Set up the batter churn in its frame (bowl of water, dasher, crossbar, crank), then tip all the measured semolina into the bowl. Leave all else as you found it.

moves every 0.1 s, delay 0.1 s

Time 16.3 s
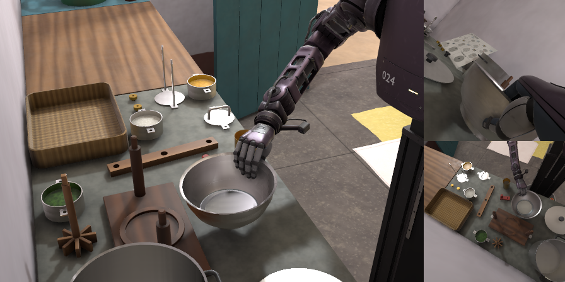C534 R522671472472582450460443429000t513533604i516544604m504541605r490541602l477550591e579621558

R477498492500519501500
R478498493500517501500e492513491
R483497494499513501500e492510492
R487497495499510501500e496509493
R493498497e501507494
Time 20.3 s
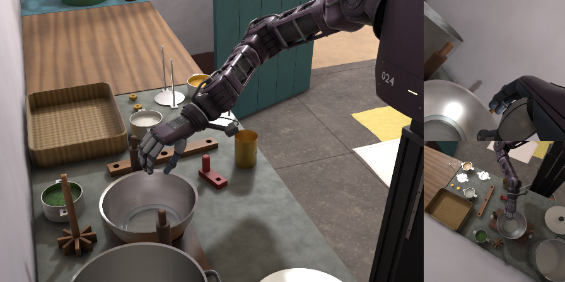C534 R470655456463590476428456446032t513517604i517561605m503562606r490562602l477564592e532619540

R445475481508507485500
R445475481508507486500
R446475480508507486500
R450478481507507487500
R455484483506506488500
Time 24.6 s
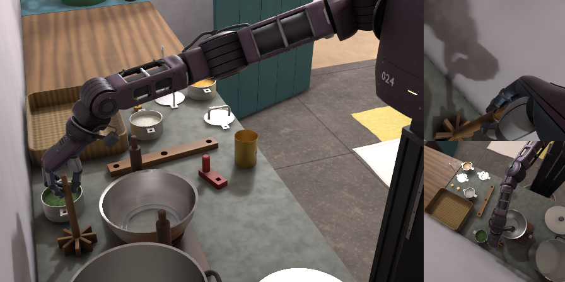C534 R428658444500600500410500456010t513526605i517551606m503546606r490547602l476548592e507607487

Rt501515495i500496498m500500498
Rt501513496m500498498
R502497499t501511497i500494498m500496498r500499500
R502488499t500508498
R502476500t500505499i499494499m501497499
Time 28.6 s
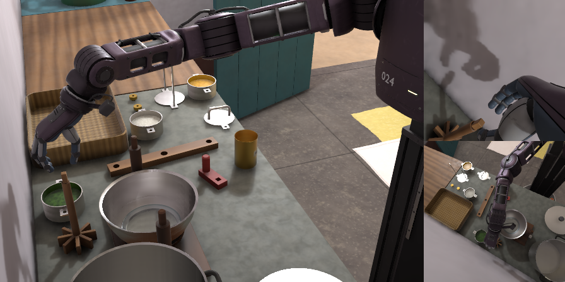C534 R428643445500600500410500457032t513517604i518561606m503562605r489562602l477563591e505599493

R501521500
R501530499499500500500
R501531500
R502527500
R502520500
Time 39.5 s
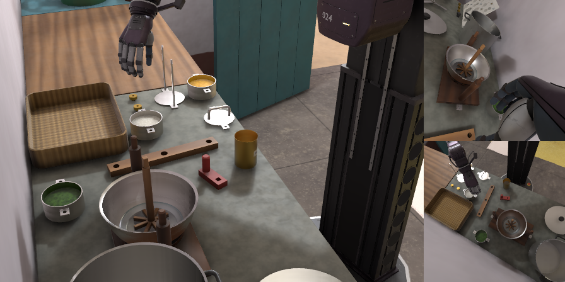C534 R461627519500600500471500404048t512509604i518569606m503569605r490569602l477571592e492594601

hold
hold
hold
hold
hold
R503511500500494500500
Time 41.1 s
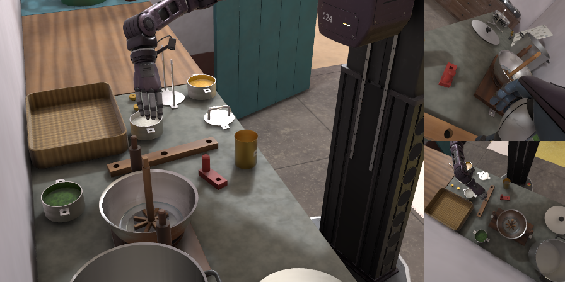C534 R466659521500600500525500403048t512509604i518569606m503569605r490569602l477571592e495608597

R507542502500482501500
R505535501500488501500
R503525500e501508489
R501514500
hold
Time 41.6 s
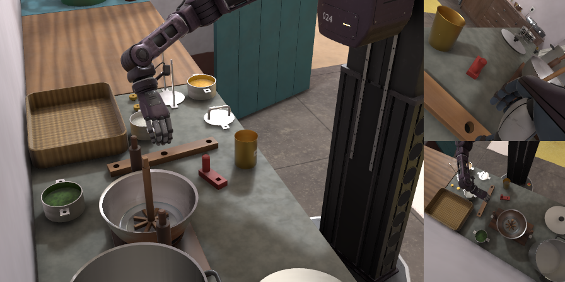C534 R468677522500600500548499412048t512509604i518569606m503569605r490569602l477571592e496616589

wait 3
R501499500
hold
R501498500
hold
hold
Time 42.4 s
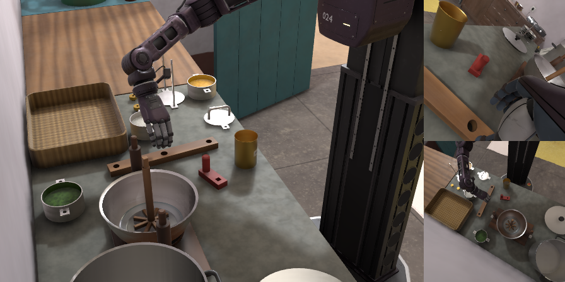C534 R468679522500600500548500412048t512509604i518569606m503569605r490569602l477571592e496616589

hold
R501509499
R501519499501500500500
R501527499
R501528499
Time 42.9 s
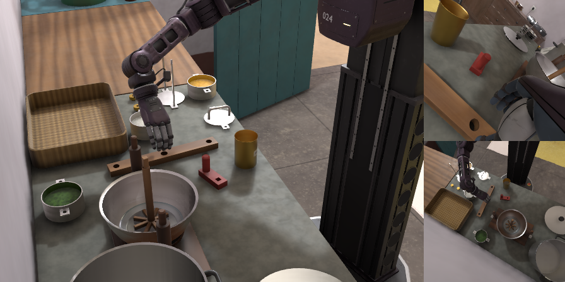C534 R468682522500600500548500412048t512509604i518569606m503569605r490569602l477571592e497618587

R501525500
R501518500
R501509500
hold
hold
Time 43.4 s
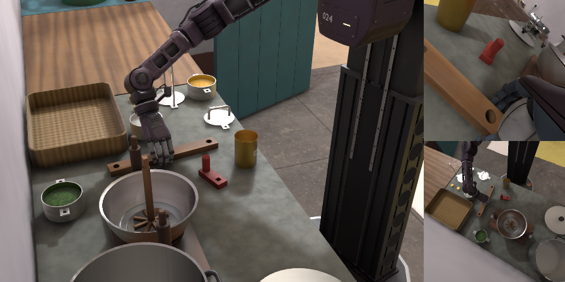C534 R468692522500600500548500412048t512509604i518569606m503569605r490569602l477571592e499623582

hold
Rt500506501i500496500m500495500r500495500l500496500
hold
Rt500505500i500495500m500495500r500495500l500496500
Rt500504500i500495500m500495500r500495500l500496500
Rt500505500i500494500m500495500r500495500l500496500
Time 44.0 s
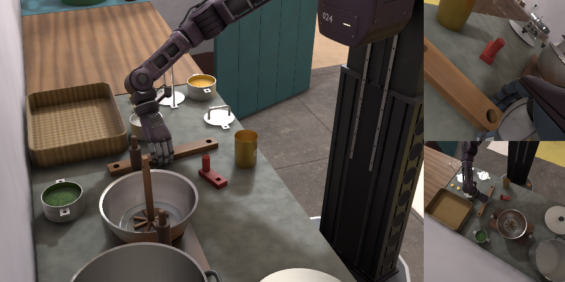C534 R468692522500600500548500412037t513515605i518565606m503564605r490564602l477567592e499623582

Rt500504500i500494500m500495500r500495500l500496500
Rt500501499i500498499m500499499r500494500l500493500
Rt501518495i499491497m500496498
Rt503534488i499483495m501492497r500496499
Rt505543480i499478493m501489496r500494498
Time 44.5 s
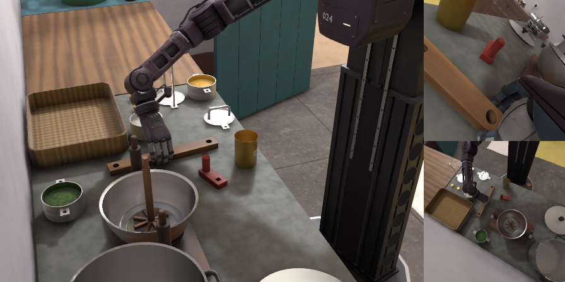C534 R468693522500600500548500412032t513516604i518561605m503560605r490559603l477558592e499623582

R501492499r500493498
R501481499i499476492m500487496l500498500
R499468497500503500500t503540481i500475492
R497456493500507500500r501493498
R495450488500513500500e490477516
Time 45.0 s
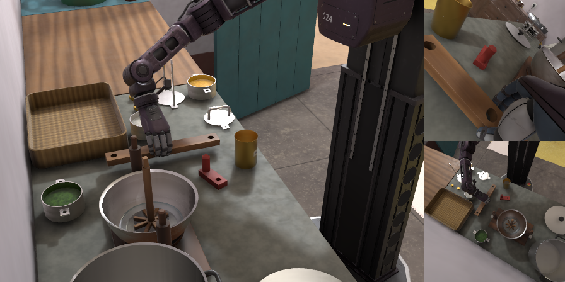C534 R468684521500600501546500411029t515519604i518562605m503560605r489558602l477557592e498620585

R494450485500517500500
R493454483500520500500
R492455481500521500500
R492456481500521500500t501541480m501488496
R492456481499521500500
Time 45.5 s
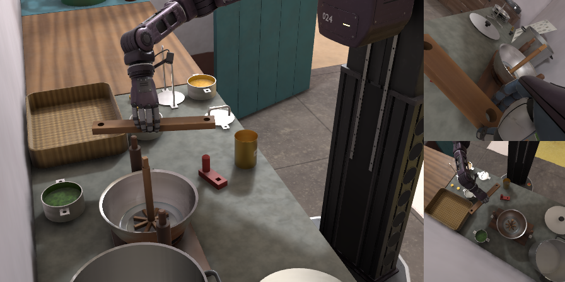C534 R464661514500600501517501402030t515518604i519561605m503560605r490558602l477557592e494610590

R492457482499521500500l501497499
R492457481500521500500
R492459480500521500500
R492461478500521500500e493481486
R492465476500521500500t501541480l500500501
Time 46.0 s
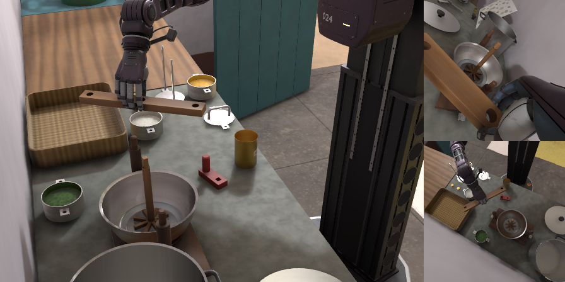C534 R459641504500600500482500402030t514518604i520561605m504560605r490559602l478555591e490602588

R492469473500521500500
R494477468500521500500
R496487462500521500500
R501495457500521501500l500501500
R507500456500521501500
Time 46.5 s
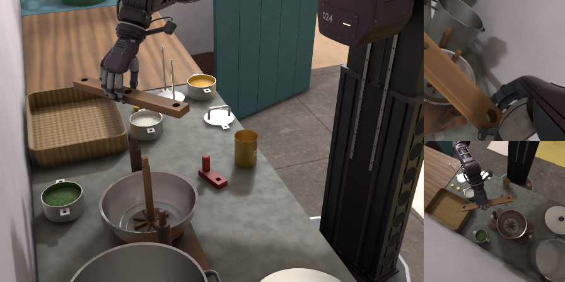C534 R455630489501600501449501414030t513518604i520561605m504560605r490559603l478555592e487595574

R513501455499521501500
R516502456499521500500
R518502456500521500500l500499499e512492452
R520502456500521500500e515486451
R521502456500521501500e519481448
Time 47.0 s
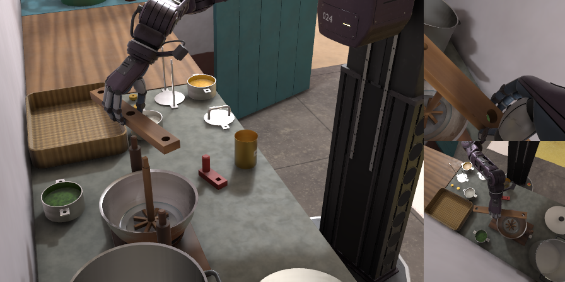C534 R460631468501600500422501437030t512518604i520561605m504560605r490560603l478556592e491594551

R521503457500521501500e526482446
R517504465500517501500e526485453
R512508476500511501500
R506509488500506500500
hold
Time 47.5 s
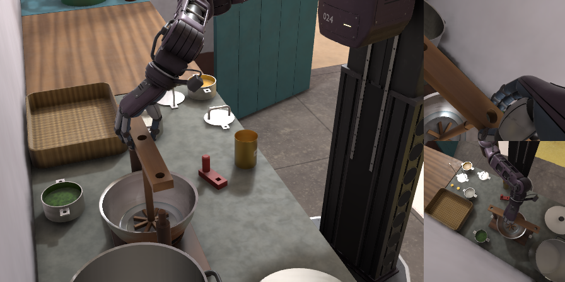C534 R467634451500600501408500461030t512518604i520561605m504560605r490560603l478555591e501587528

hold
hold
hold
R503508501500500502500
R503516501500501502500t504541480r501491497l499500500
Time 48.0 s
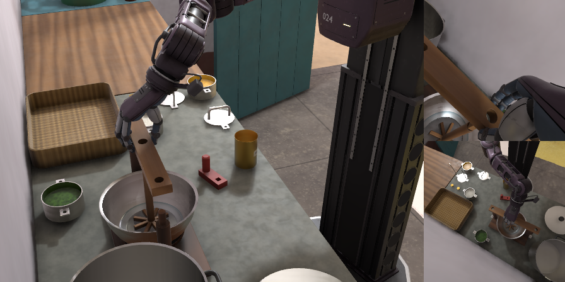C534 R467635450500600500407500462030t512518604i520561605m504560605r490560603l478555591e503588526

R503521501500501502500
R502519500
R501518500
R501515500
R501509500
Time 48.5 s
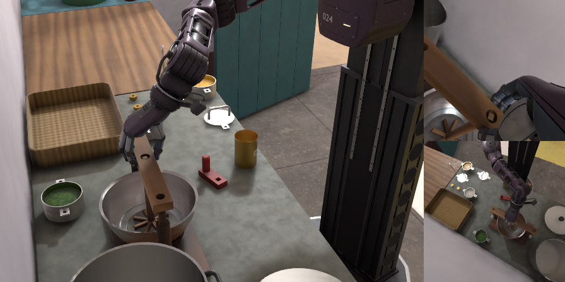C534 R468645450498600501407499463030t513518604i520561605m504560605r490559602l477555591e504593526

R502503500
hold
hold
hold
R500499500501499500500
hold
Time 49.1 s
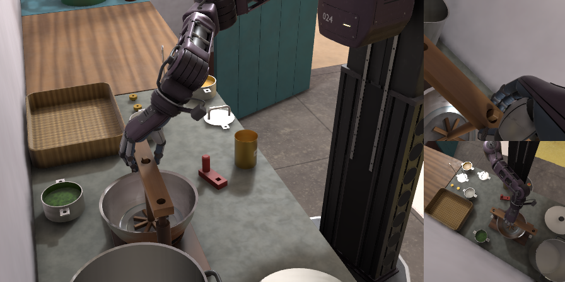C534 R468647450498600501407499463030t513518604i520561605m504560605r490559602l477555591e504595526

R500504500501499500500
R501509500
hold
R501503500t504541480i497475491m500487495l501500501
hold
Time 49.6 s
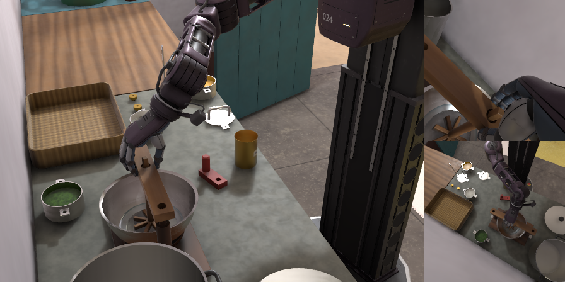C534 R467649450498600502407499462030t513518604i520561605m504560605r490559602l477555591e505596525

hold
hold
R502506501
R502512501
R501515501
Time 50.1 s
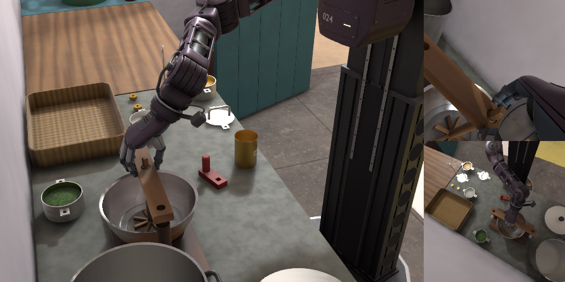C534 R468651450498600502408499462030t513518604i517561605m503560605r490559602l477555592e505596525

R501515500
R501514501
R501517501i500476492r501492497l499500500
hold
R501514501t505541480r500494499l499499500
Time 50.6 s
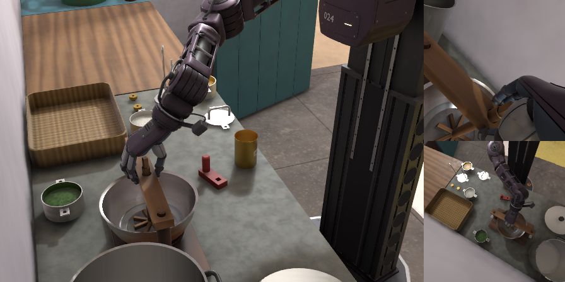C534 R468655450497600502408498462030t513518604i518561605m503560605r490559602l478555592e507599523

hold
hold
R501508500
R501504501
R501503501
hold
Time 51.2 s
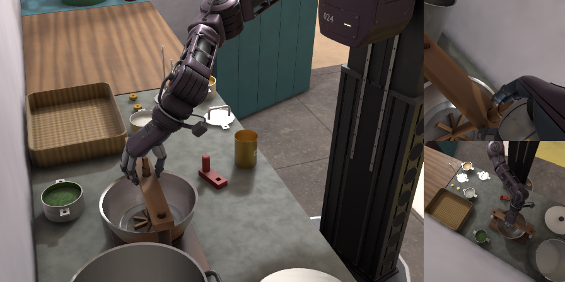C534 R468655450497600502408498462030t513518604i519561605m504560605r490560603l478555591e507599523

hold
R501502500t503532488i498482495m500491497r500495499l499500500
R501500500t501512498i499494499m500497499r500498500
Rt500499500i500501500m500501500r500501500l500501500
Rt500497500i501503500m500503500r500503500l500503500
R501498501t500496499i501505500m500505500r500505500l500505500
R501495501t500490500i500511500m500511500r500510499l499514501
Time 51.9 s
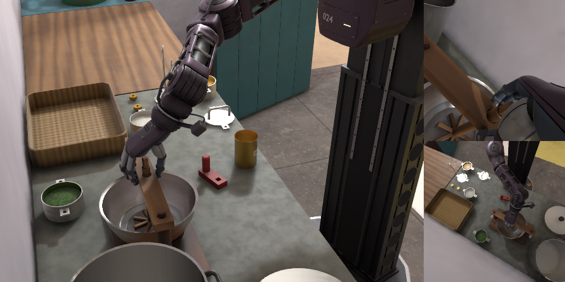C534 R468655450498600502407499462034t513516605i519563606m503562605r490561603l478555591e507599524

R501486500t500492500i499508500m500507500r500508499l499515500
R502477499t499496500i499502500m500503500r500505499l499510500e494484502
R502468500e492480503
R502465504501499501500
R504472518501497500500t500501500
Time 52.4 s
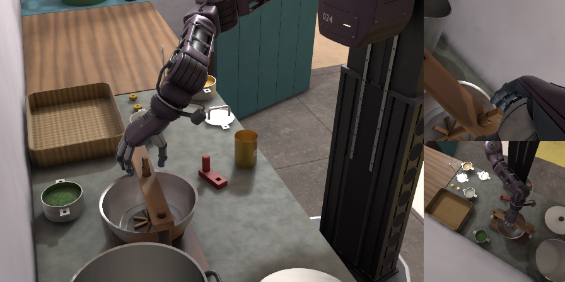C534 R468647450498600502407499462049t513508604i518570606m503570605r490570602l477571592e504594525

R507483534500494500500e469483541
R509498547499493500500e466481554
R512510554500492499500e471487557
R515515555501492498500e478498555
R519514552501491498500e483501555
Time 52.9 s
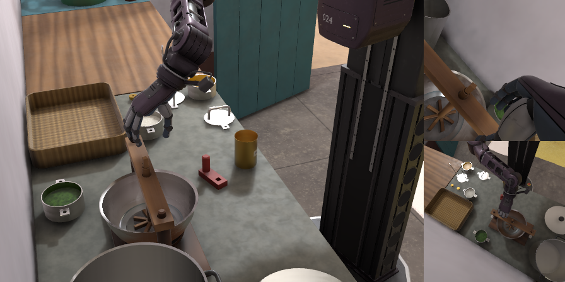C534 R471641467497600501411498454048t513509604i518569606m503570605r490570602l477571592e492587545

R527514547500491499500e489504546
R536514540500491499500
R541520530500491499500
R543530522500491498500
R541536516500491498500
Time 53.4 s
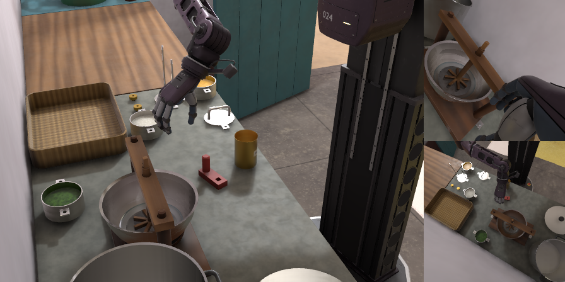C534 R485648488498600501419499441048t513509604i518569606m503570605r490570602l477571592e487589566

R539540513500492499500e504526504
R534540511500493499500e505524500
R528538509500494499500
R517531505500496500500
R508523502
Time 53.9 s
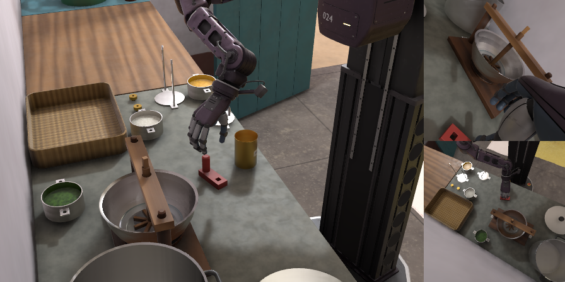C534 R502667494500600500427500431048t513509604i518569606m503570605r490570602l477571592e489601568

R502513500
hold
hold
hold
R501508499t500504500i499499500m500499500r500496500l500497500
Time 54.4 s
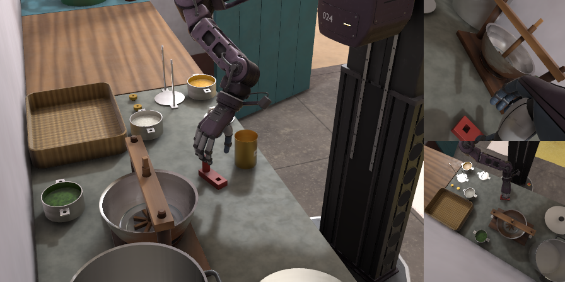C534 R504673495500600500429500430048t513509604i518569606m503570605r490570602l477571592e491606568

R501518499t501516498i499492499m500495499
R501528500t500506500i500497500m500498500e505514497
R501531500t501518497i500490499m500493499
R501530500t499493501i500502500m500500501
R502526500
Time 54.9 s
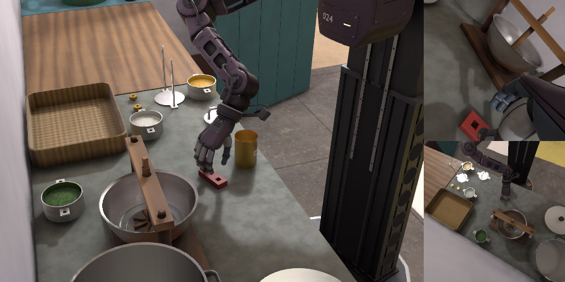C534 R504683495500600500428500430032t513520604i518564605m503566605r490566602l477568592e492611567

R501520500m500502500
R501515500
R501509499
hold
hold
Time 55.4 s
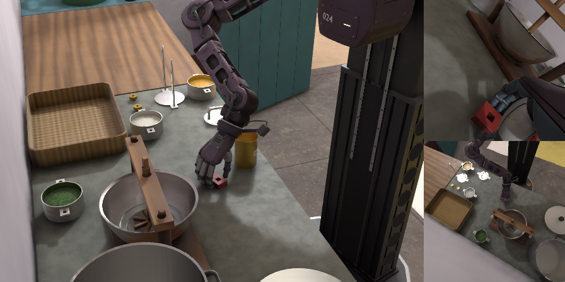C534 R504692495500600500428500430041t512512604i517566605m503566605r490566602l477568592e495617566

R501499500
hold
Rt501506500i500495500m500495500r500495500l500496500
hold
Ri500495500l500496500
Rt500505500i500495500m500496500r500496500l500496500
Rt500504500i500495500m500496500r500496500l500496500
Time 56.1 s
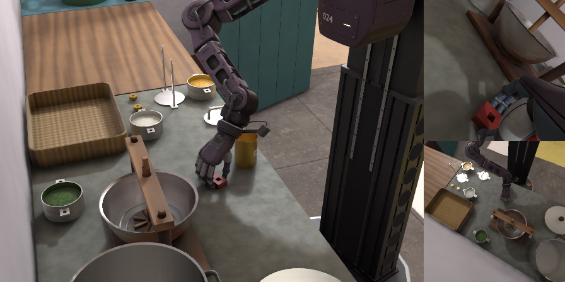C534 R504692495500600500428500430031t513518605i517561605m503561605r490562602l477564592e495617566

Rt500504500i500495500m500496500r500496500l500496500
Rt500499500i500501500m500496500r500496500l500496500
Rt500508498i500496499m500499500r500495500l500494500
Rt502525492i500487496m500495498
Rt504539482i499479493m500491496r500495499
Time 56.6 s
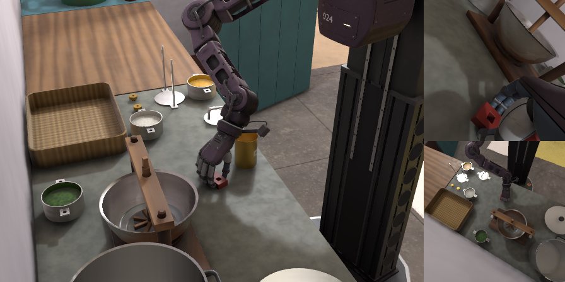C534 R504692495500600500428500430027t513519605i517559605m503558605r490556602l477557592e495617566

R501494499t505541479i499477492m500489496r500494498
R501482499i499476491e494488501
R498468497i501475491m501488496e490479500
R495457493500501499500t502538480i502474490m501488495e489473499
R490450486500502500500e489470495
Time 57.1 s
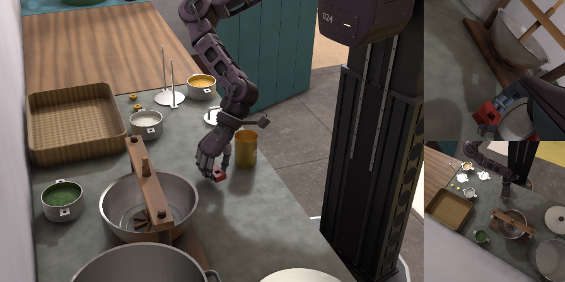C534 R503684494500600500428500430023t516522604i518559606m503557605r489555602l477555592e493613566

R486447480500502500500e490467490
R483448475500502500500t502540479i495476490e492467486
R480450472501503500500e495469483
R477453468501503500500e497470481
R475456465500503500500e500472477
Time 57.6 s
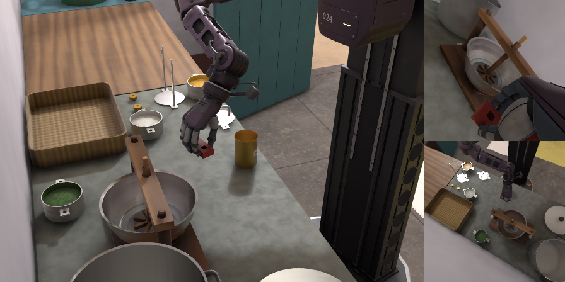C534 R494659483500600500425500433023t515522604i516559605m503557605r489555602l477555592e489598561

R472459463
R471462461500503501500
R470465460500503501500t501539480
R469468459500503501500
R470471460
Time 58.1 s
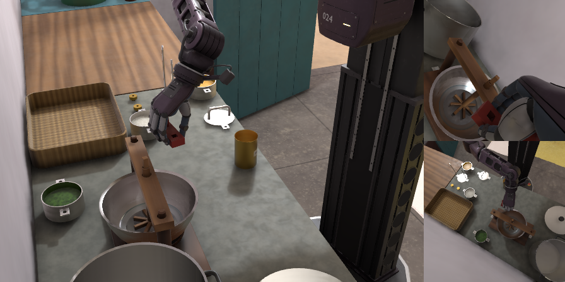C534 R480641465500600501423501437023t514522604i515559605m502557605r489555602l477555592e490586548

R471473461499502501500
R478482468499502501500
R486496480
R493505491500501501500t500539480r501494498
hold
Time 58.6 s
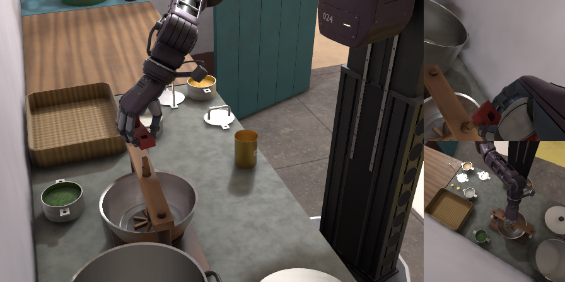C534 R468633450500600500421500439023t514522604i515558605m502557605r489555602l477555592e498583532

R500502500
hold
hold
hold
hold
R502506500500498501500e500500501
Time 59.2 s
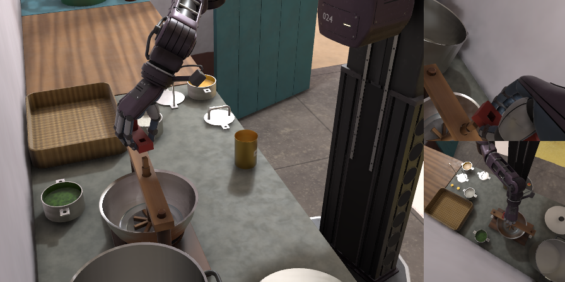C534 R467634450500600500421500439023t513522604i515558605m502557605r489555602l477555592e499584531

R502512500500496501500t500539480
R502515500
R501513500500498500500
R502508500
hold
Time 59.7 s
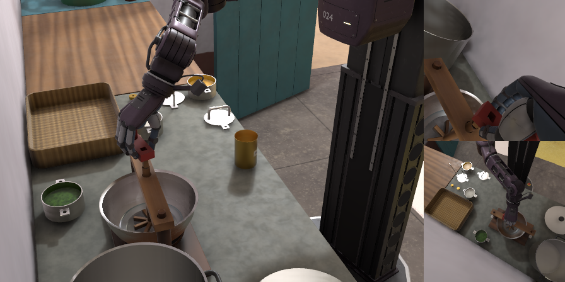C534 R467639450499600500423500436023t512522604i515558605m502557605r489556602l477555592e499586531

hold
R501499500
hold
R501500500501501501500
R502502500501502501500
R502504500500503500500
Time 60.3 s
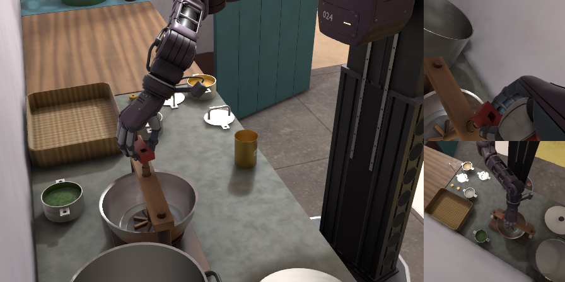C534 R467640450499600501423500437023t512522604i515558605m502557605r489556602l477555592e499587531

R501506500500502500500t500539480i501476491
R501507500
R501509500
R500508501
R500506501
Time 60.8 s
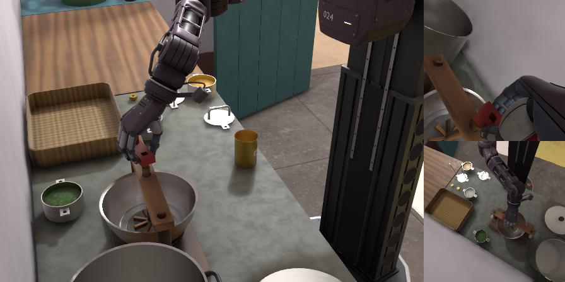C534 R468642450499600501421499438023t511522604i514558605m502557605r489556602l477555592e500588530

hold
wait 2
R500509500502500500500
R501514500503500501500
R501517499503500501500
R501516499503500501500
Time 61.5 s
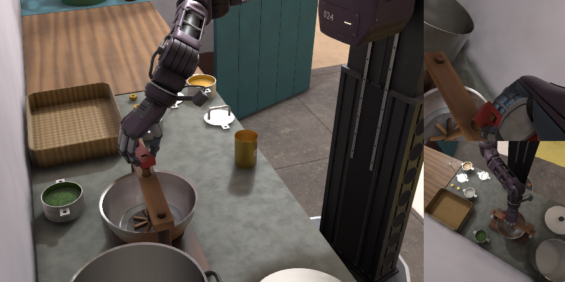C534 R468644450498600502421500438023t511522604i514558605m502557605r489556602l477555592e501589529

R501512499
hold
R500510500
R500509500
R500506500
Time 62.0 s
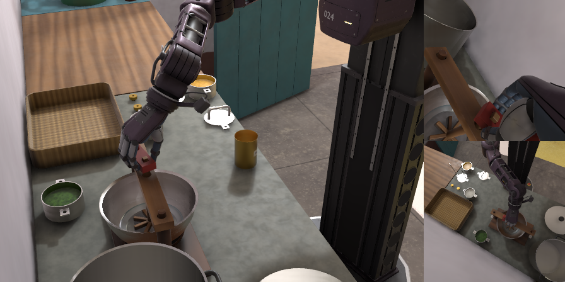C534 R468646449497600504421500438024t510521604i513558605m502557605r489556602l477555592e502591527

R500502500t508540479m501489496r501495499
hold
hold
R501502501
hold
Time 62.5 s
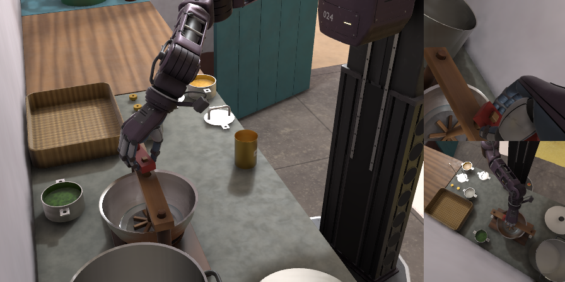C534 R468646449497600505422501438023t512522604i513558605m502557605r490556602l477555592e502590528

hold
hold
Rt503540479r500495499
hold
Rt500522493i502487497m501494498r500498499
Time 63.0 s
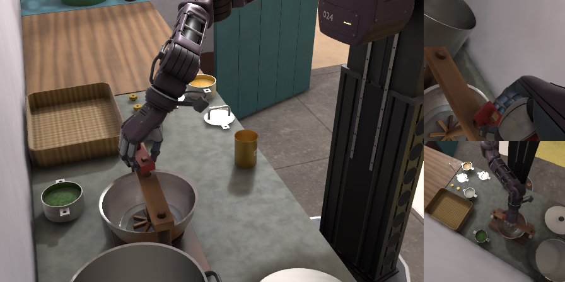C534 R468646450497600505421501438023t513522604i513558605m502557605r489555602l477555592e502590528

R501501499t501500500i500499500m500499500r501500500
R501500499t500498500i500502500m500502500r501502500l500502500
Rt500497500i499504500m500504500r500505500l500505500
R502499500t500489499i500511500m500511500r500510500l500513500
R502497500t500476499i501525499m500522500r500519501l499520499
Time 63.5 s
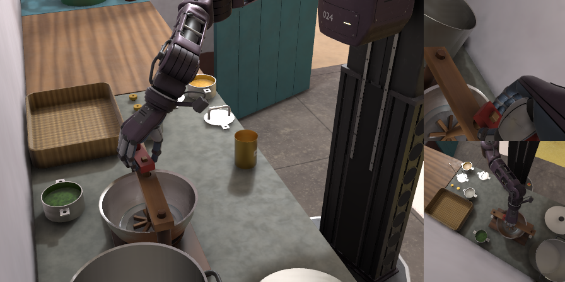C534 R468646449497600505421501438030t513518604i513562605m502560605r490558602l477558592e502590528

R502490500t500476500i501519501m501519501r500522500l499521497
R501480500t500485500i504513500m501515500r500517500l500514497
R501470501r500510499
R501462502500499501500l500504498e494475506
R504464507499495503500
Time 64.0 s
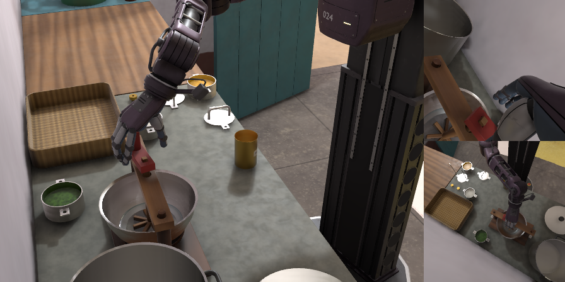C534 R468638450497600505421501438075t513495604i517581606m503583605r490583602l477582589e501587529

R509472514497489505500
R513485521495485507500t499500500
R515495524495482507500
R516502525495482508500
R517504525495481508500
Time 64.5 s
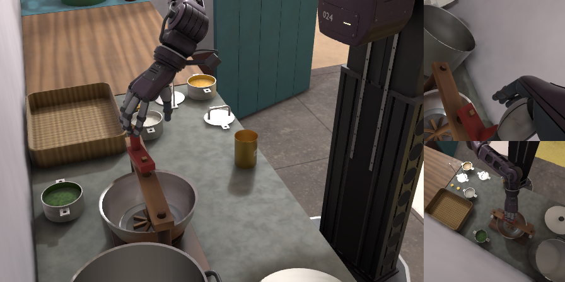C534 R472628457487599497437489423075t512494604i517580607m503583605r490584602l477581589e492579543

R517505525494481508500
R517505524495481508500
R516506524495482508500
R516505524495482508500e494505537
R516505524495482508500e496504538
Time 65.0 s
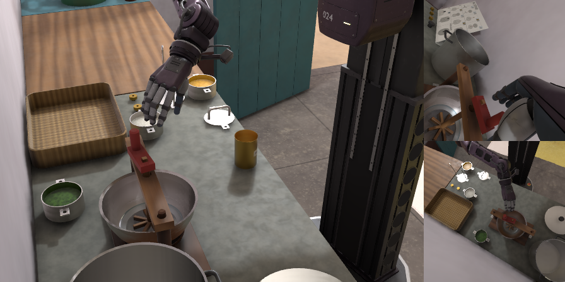C534 R479631469476595482466474409075t512495604i517580607m503583605r490584602l477581589e487583562

R515505525495482508500
R515504524495482508500
R515506525495481508500
R515505524494481508500
R515505524494482508500
